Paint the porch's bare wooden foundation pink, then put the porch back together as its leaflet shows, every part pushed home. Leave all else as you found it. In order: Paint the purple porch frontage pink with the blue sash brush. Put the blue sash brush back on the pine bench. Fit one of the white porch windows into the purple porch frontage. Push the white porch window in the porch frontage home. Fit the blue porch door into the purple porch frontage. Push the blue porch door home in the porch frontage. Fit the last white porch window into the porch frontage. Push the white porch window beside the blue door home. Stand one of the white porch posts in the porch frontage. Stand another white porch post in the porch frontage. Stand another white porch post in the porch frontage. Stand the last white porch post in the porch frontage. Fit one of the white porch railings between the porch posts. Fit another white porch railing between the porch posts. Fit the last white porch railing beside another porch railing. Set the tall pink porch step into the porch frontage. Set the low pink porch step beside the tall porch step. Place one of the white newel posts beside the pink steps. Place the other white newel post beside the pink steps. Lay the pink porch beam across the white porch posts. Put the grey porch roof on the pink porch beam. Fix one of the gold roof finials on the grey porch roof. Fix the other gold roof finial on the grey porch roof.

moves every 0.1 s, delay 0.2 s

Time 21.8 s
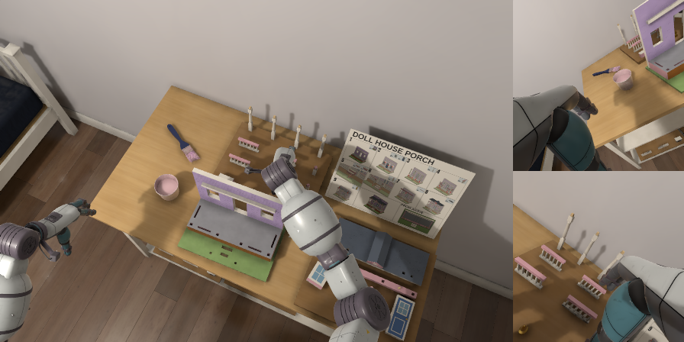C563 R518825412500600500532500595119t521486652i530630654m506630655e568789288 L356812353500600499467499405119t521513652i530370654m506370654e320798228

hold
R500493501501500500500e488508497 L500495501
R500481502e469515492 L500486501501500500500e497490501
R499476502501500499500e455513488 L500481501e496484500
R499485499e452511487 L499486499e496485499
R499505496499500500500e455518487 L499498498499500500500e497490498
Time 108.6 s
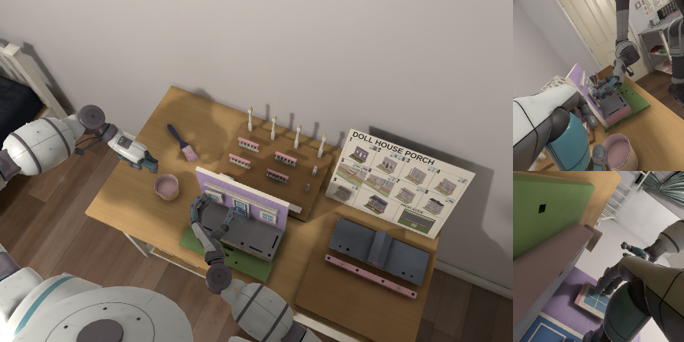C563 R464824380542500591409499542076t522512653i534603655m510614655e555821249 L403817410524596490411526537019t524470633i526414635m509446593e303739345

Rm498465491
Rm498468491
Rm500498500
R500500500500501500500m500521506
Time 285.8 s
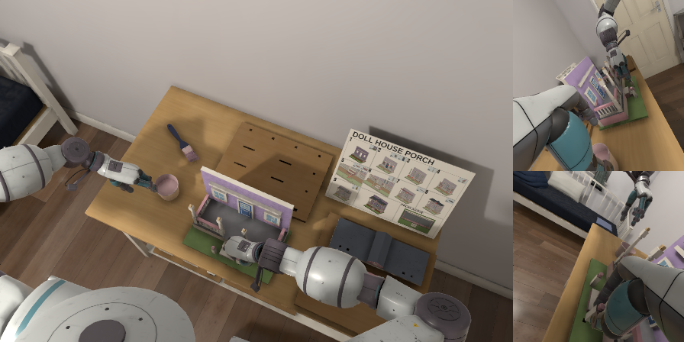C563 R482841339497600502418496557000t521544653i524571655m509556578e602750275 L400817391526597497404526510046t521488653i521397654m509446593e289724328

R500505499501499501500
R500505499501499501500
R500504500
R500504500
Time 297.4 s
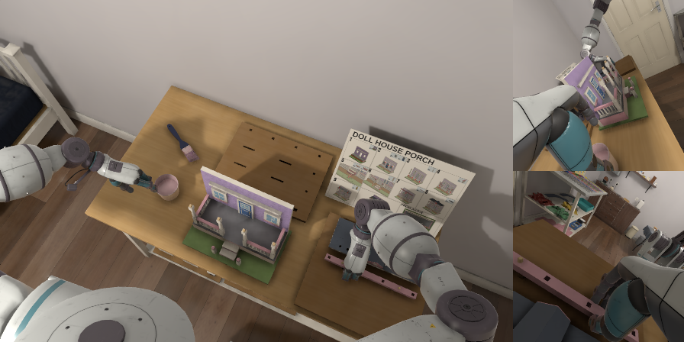C563 R578848333499600500459500409015t521540652i534575654m509575654e606730273 L400817391526597497404526510046t521488653i521397654m509446593e289723328

R500486500
R500484500
R500488500
R500494500
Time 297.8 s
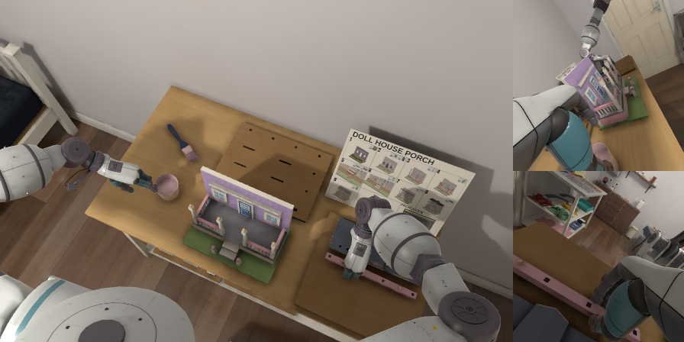C563 R578844333499600500459500409014t521540652i533575655m509575654e607728271 L400817391526597497404526510046t521488653i521397654m509446593e289723328

hold
hold
hold
R497492500499500502500
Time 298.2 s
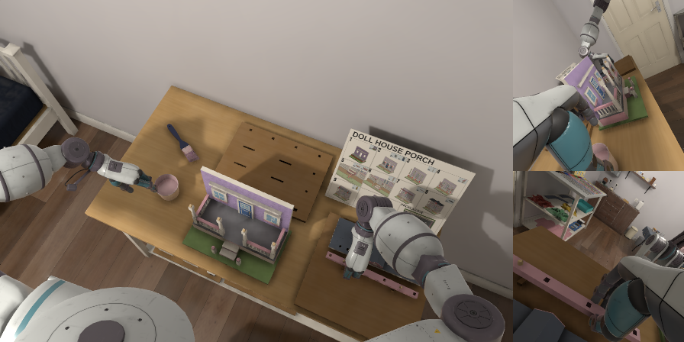C563 R578842333499600500459500409014t521540652i533575655m509575654e608727271 L400817391526597497404526510046t521488653i521397654m509446593e289724328

R493483500498499505500
R484474501498499508500e501492499
R474469502497499509500e500490501
R467465505497499509500e499491504
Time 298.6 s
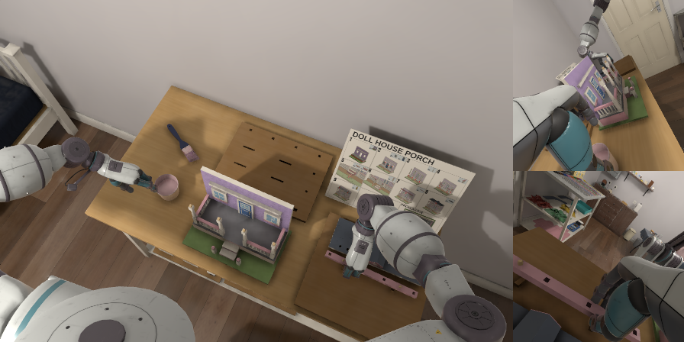C563 R575837333494600498460496409014t521540652i533575655m509575654e608725270 L400817391526597497404526510046t521488653i521397654m509446593e289724328

R463465507498499508500e498492507
R460467508498499507500e497492510
R459467510498499506500e496493514
R458469511498499506500e494493517
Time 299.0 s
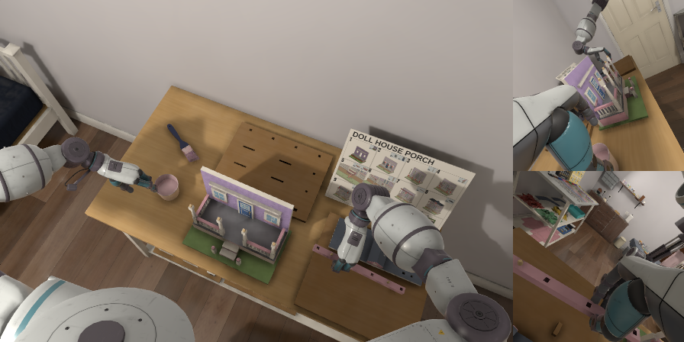C563 R561822335483598495462489408014t521540652i533575655m509575654e607721272 L400817391526597497404526510046t521488653i521397654m509446593e289723328

R457471511498500505500e493494519
R456471513498500504500e491493522
R455474514498500504500e490494524
R455475515499500504500e488494526
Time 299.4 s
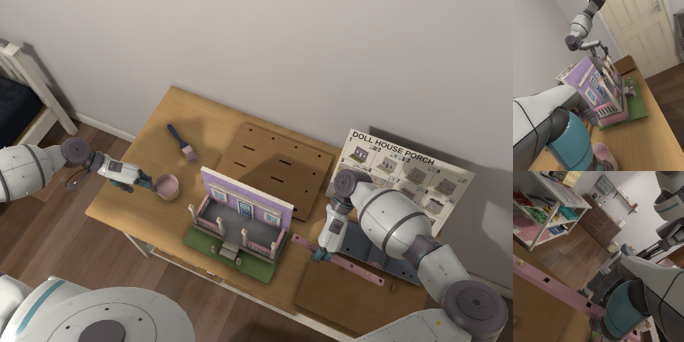C563 R542809340476597493464484408014t521541652i533575655m509575654e604718280 L400817391526597497404526510046t521488653i521397654m509446593e289724328

R454476516e487494527
R453478516499500502500e484494530
R453480517e482494532
R452481518e480493533
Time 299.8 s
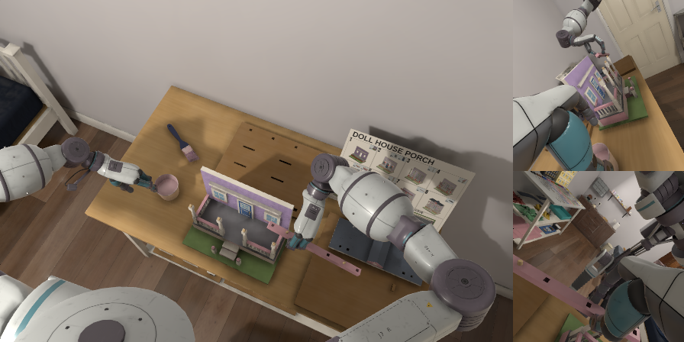C563 R522798346472596491465481408014t521541652i533575655m509575654e599715292 L400817391525597497404526510046t521488653i521397654m509446593e289724328

R451484517500500499500e478494534
R450485518500500498500e475493535
R450487518500500498500e471492536
R449492518501501497500e468493537
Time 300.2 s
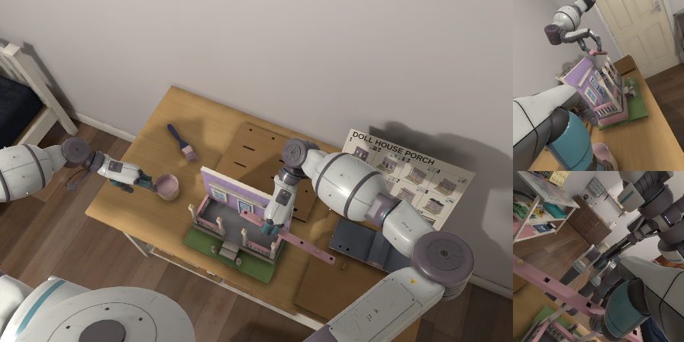C563 R502790353473596490465481408014t521541652i533575655m509575654e589712307 L400817391525597497404526510046t521488653i521397654m509446593e289724328

R448496517501501495500e465493537
R447502516501501492500e460493538
R448508514502501490500e455493538
R455518509503502488500e456494533
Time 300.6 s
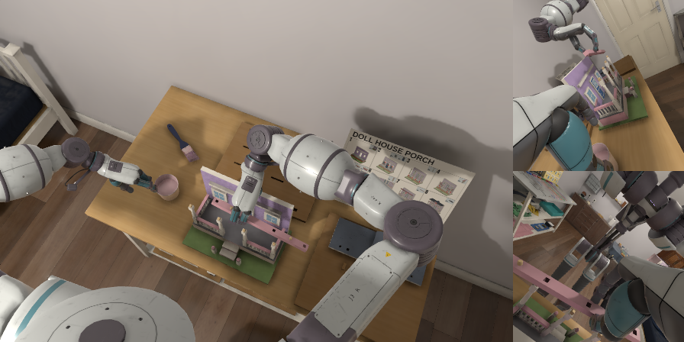C563 R477788361482598490463484409014t521541652i533575655m509575654e573709324 L400817391525597497404526510046t521488653i521397654m509446593e289724328

R464525504503502487500e460496528
R479523501503501489500e471497519
R491517500502501493500e483499511
R499508500
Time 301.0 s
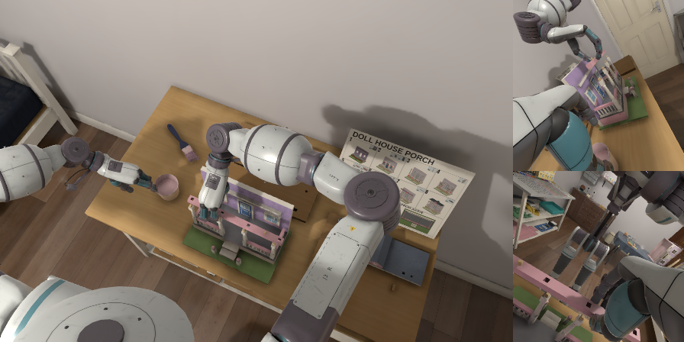C563 R463796364498600493459493409014t521541652i533575655m509575654e556707337 L400817391526597497404526510046t521488653i521397654m509446593e289724328

hold
R501501499500500500500
hold
hold
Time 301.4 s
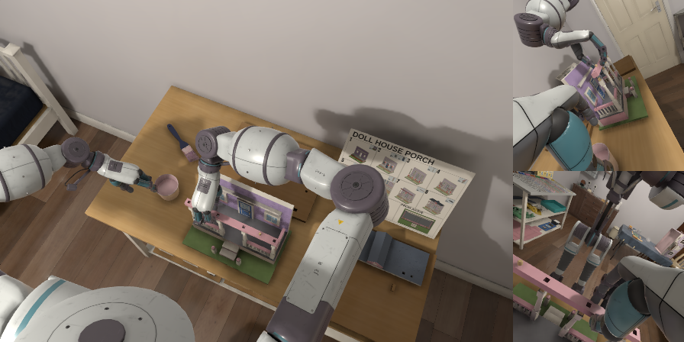C563 R462799364502600495458496409014t521541652i533575655m509575654e554707337 L400817391525597497404526510046t521488653i521397654m509446593e289724328

R500503500
R501505500
R501505500
hold
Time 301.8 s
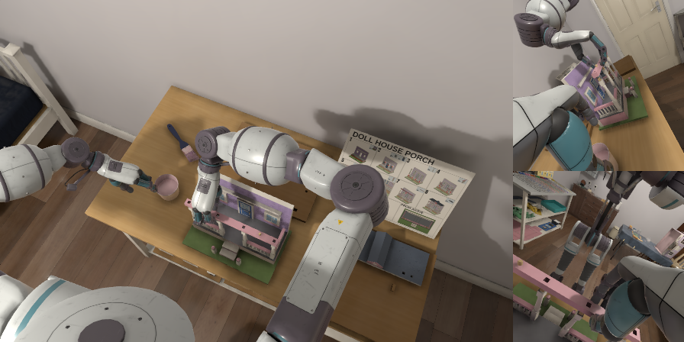C563 R462800364502600494459496409014t521541652i533575655m509575654e554708338 L400817391526597497404526510046t521488653i521397654m509446593e289724328

hold
Rt501521494i499488496
hold
R500501500
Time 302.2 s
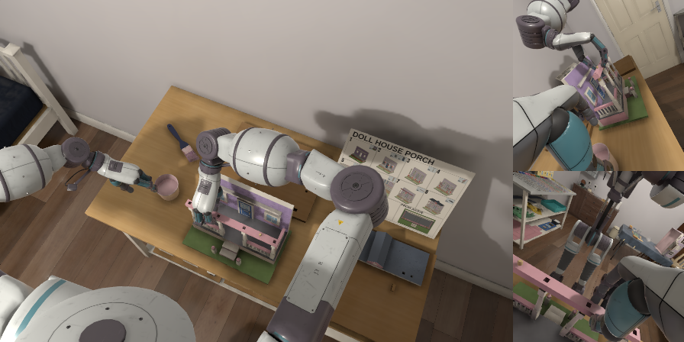C563 R462801364502600495458496409014t521540653i534575655m509575654e554708338 L400817391526597497404526510046t521488653i521397654m509446593e289724328

R500502500
R500503500
R500503500
R500503500
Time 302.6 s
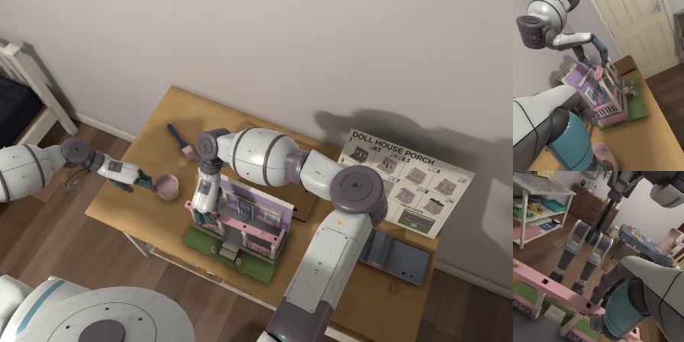C563 R462802364502600495459496409014t521540653i534575655m509575654e554709338 L400817391526597497404526510046t521488653i521397654m509446593e289724328

R500504500
hold
hold
R501501500
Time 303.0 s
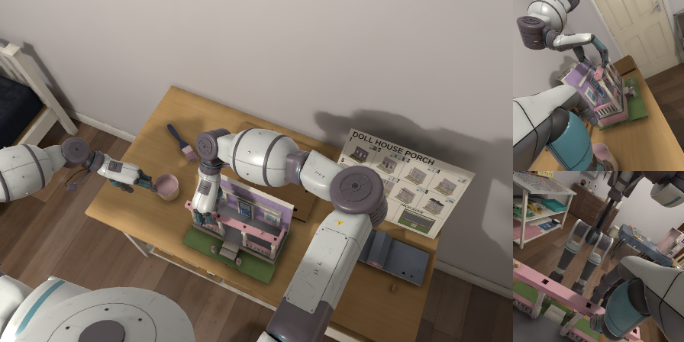C563 R462802364502600495459496409014t521540653i534575655m509575654e554709338 L400817391526597497404526510046t521488653i521397654m509446593e289724328

R501497500
R500494500t503521493i498489496e499494499
R500492500e499492499
hold
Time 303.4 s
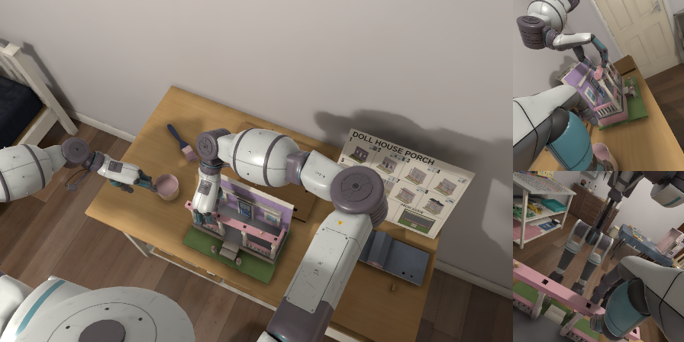C563 R462801364502600495458496409014t521540653i534575655m509575654e554708338 L400817391526597497404526510046t521488653i521397654m509446593e289724328

hold
hold
R500499501
hold
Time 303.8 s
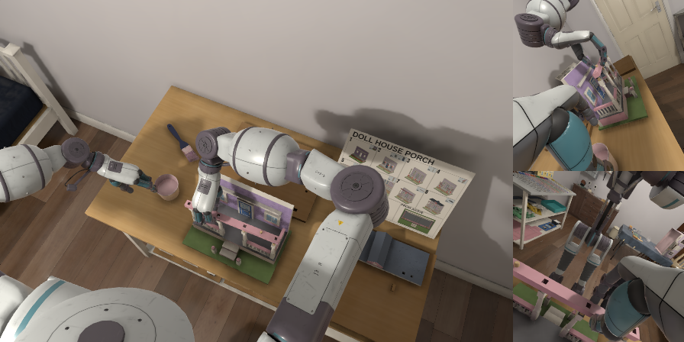C563 R462800364502600495459496409014t521540653i534575654m509575654e554707337 L400817391526597497404526510046t521488653i521397654m509446593e289723328

R499501499501502500500
R499502499502503499500
R500503499502502499500
R500503500502502500500
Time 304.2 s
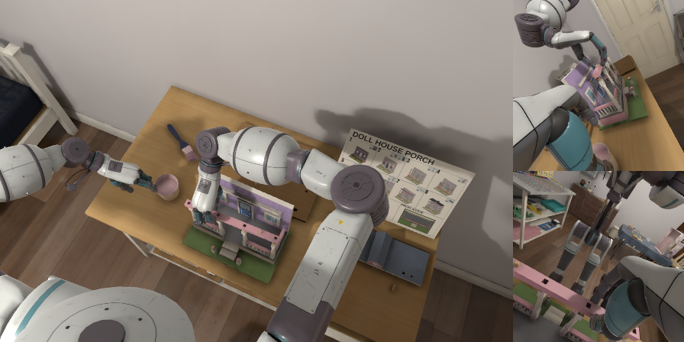C563 R462800364502600495457497410014t521540653i534575654m509575654e555707337 L400817391526597497404526510046t521488653i521397654m509446593e289723328

hold
hold
hold
R500502500
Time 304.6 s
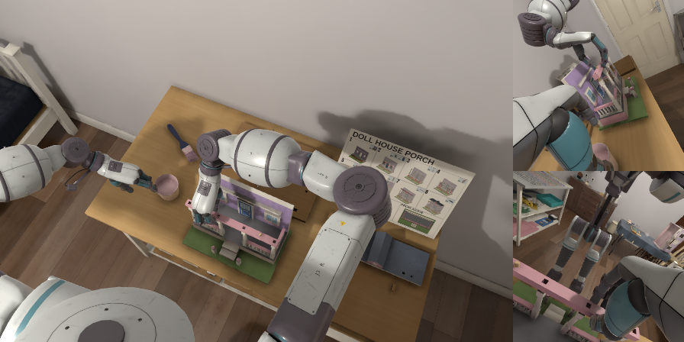C563 R462801364503600498455499411014t521540653i534575654m509575654e556707337 L400817391526597497404526510046t521488653i521397654m509446593e289723328

R500503500
R500504500
R500503500
R500503500
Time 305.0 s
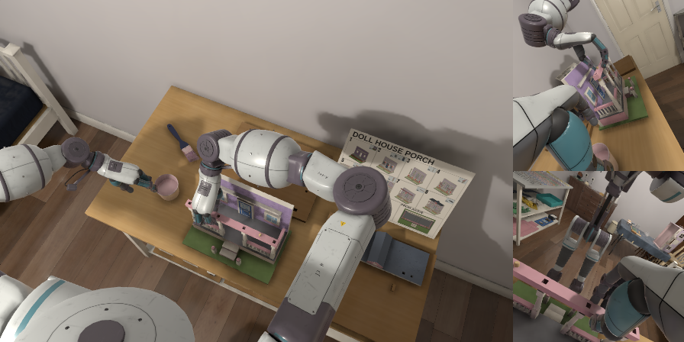C563 R462802364503600498455499411014t521540653i534575654m509575654e556708337 L400817391526597497404526510046t521488653i521397654m509446593e289723328

R500502500
R500502500
hold
Rt504522493
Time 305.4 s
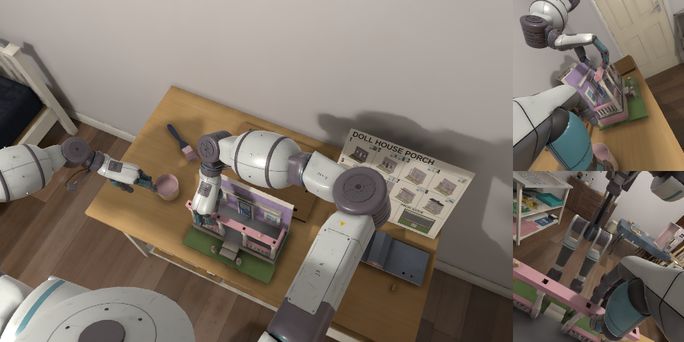C563 R462803364502600498455499411014t521540653i534575654m509575654e556709337 L400817391526597497404526510046t521488653i521397654m509446593e289723328

hold
hold
R500502500
R500504500
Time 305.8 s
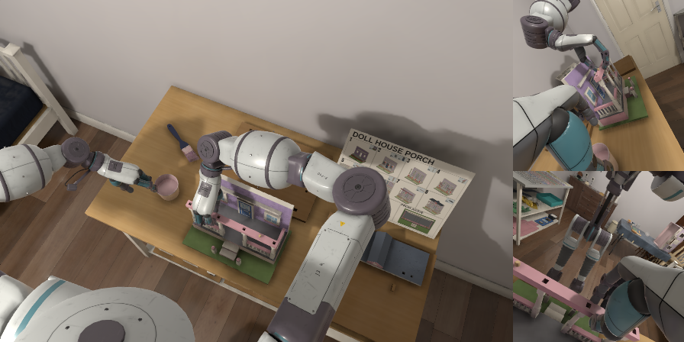C563 R462803364503600498455499411014t521540653i534575655m509575654e556709337 L400817391526597497404526510046t521488653i521397654m509446593e289723328

R500504500e499500501
R500503500e499499501
Re499500501
hold
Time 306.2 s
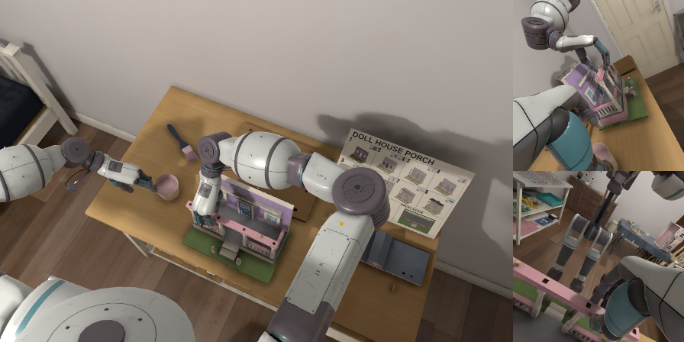C563 R462804364502600498455499411014t521540653i534575654m509575654e555709337 L400817391526597497404526510046t521488653i521397654m509446593e289724328

hold
R500501500
R500500500t503516495i498492497m499492497
Rt501506499i499497499m500497499
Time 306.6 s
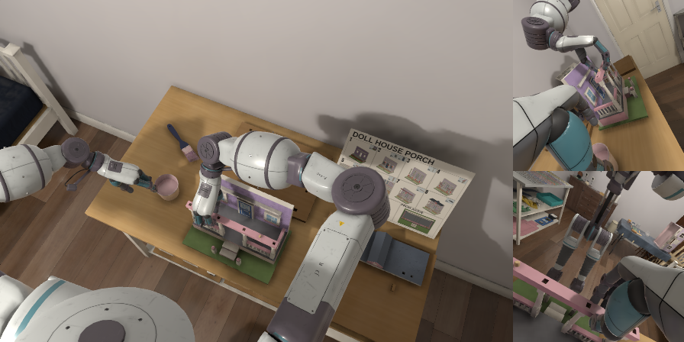C563 R462804364502600498455499411014t521540653i534575654m509575654e555709337 L400817391526597497404526510046t521488653i521397654m509446593e289724328

R500499500t500499500i501500500m500501500
Ri501500500
Ri500501500m500501500
Rt500500499m500501500
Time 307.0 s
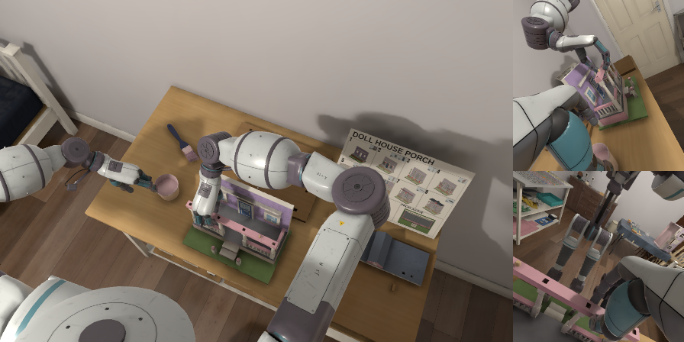C563 R462804364503600498455499411018t521538654i534576655m509576655e555709337 L400817391526597497404526510046t521488653i521397654m509446593e289724328

Rt500498500i500503500m500503500
Rt500494500i500507500m500506500
Ri500506500m500505500
Rt500497500i499503500
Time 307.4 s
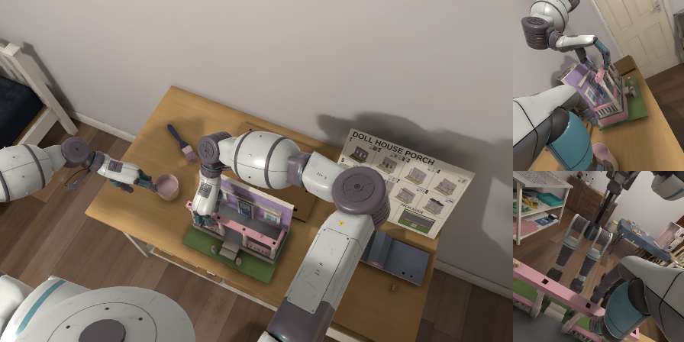C563 R462804364503600498455499411022t521537653i534578655m509579655e555709337 L400817391526597497404526510046t521488653i521397654m509446593e289724328

hold
hold
R500493500
R501485500
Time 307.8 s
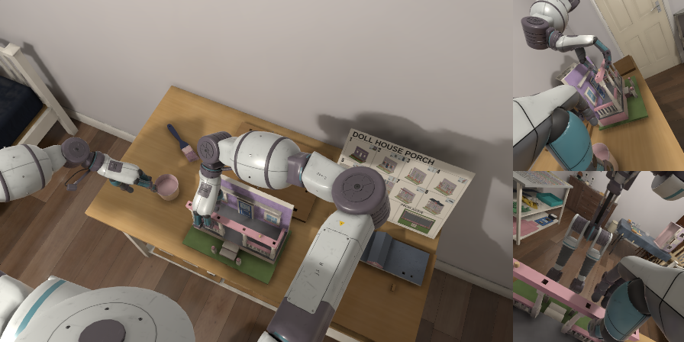C563 R462804364503600498455499411030t521533653i534583655m509583655e555709337 L400817391526597497404526510046t521488653i521397654m509446593e289724328

R504481499500502501500e508488493
R509482496500503503500e515489489
R522484491499506504500e529492479
R536487486499508504500t501499500i500502500m500501500e541496470
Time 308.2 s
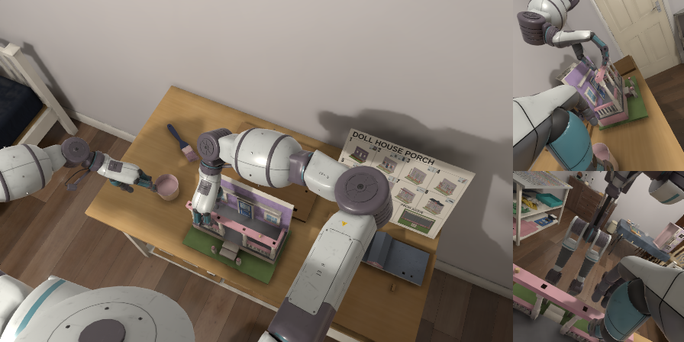C563 R463797363501600498453499412030t521533653i533583655m509583655e559705334 L400817392526597497404526510046t521488653i521397654m509446593e289723328

R546489483499510503500t501496500i500505500m500505500e548497461
R551492482498512503500t500492500i500508500m500508500e549499456
R553495483498513502500t500490500i500510500m500510500e546500452
R553498485498513502500t500489500i500511500m500510500e542502451
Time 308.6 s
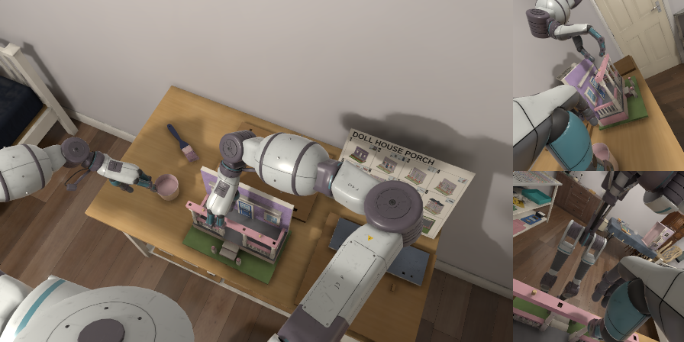C563 R481792357495600497440495420039t521529653i533588655m509588655e578703318 L400817391526597497404526510046t521488653i521397654m509446593e289724328

R553501486498513501500t500489500i500511500m500511500e538503451
R553505487498513500500t500490500i500509500m500510500e534505452
R553506489499514500500i500506500e530505452
R553507491499515500500e527505451
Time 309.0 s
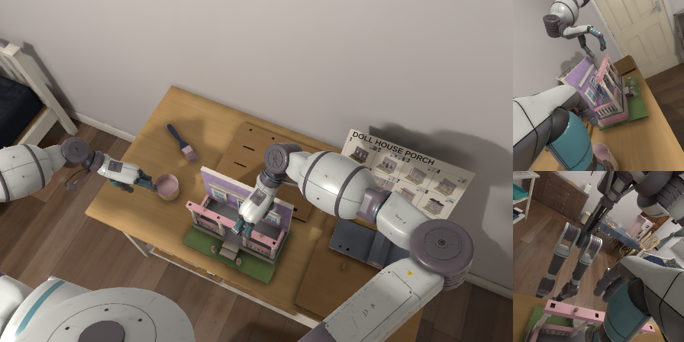C563 R501792351493600496428492431063t521517653i534600655m509600655e595704297 L400817391526597497404526510046t521488653i521397654m509446593e289724328

R554510491498515499500e523507454
R553511492498515499500e519507456
R552513493499515499500e516508457
R552515495499516498500e514508460
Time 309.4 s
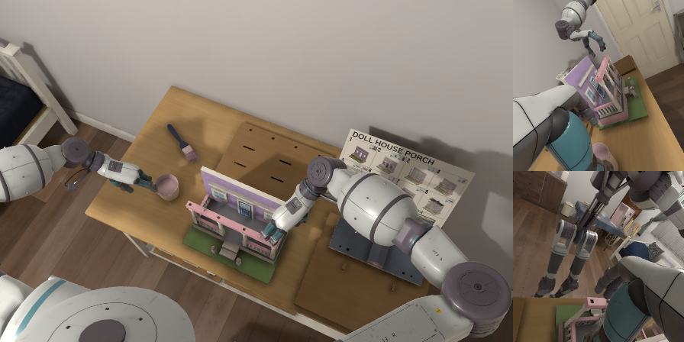C563 R524795347492600496414491449072t521512653i534604655m509604655e606707276 L400817391526597497404526510046t521488653i521397654m509446593e289724328

R552517496499517498500e511509464
R551519496499517498500e509509466
R551518498500516498500e507508469
R550522499500516498500e506509473
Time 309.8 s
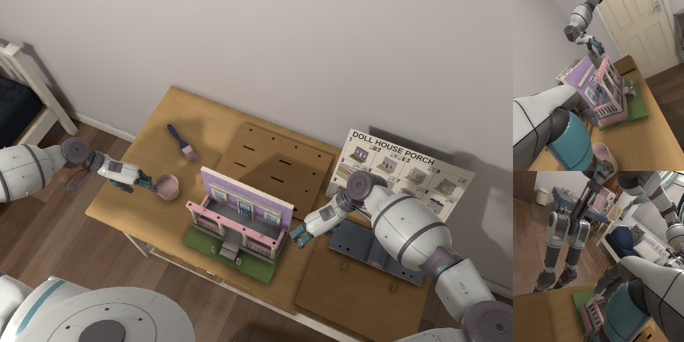C563 R547802345492600496404491472072t521512653i534604655m509604655e611711260 L400817391526597497404526510046t521488653i521397654m509446593e289723328

R550523500500517498500e504509478
R549523502500517497500e503509480
R548524502500517497500e503515481
R547529502500517497500
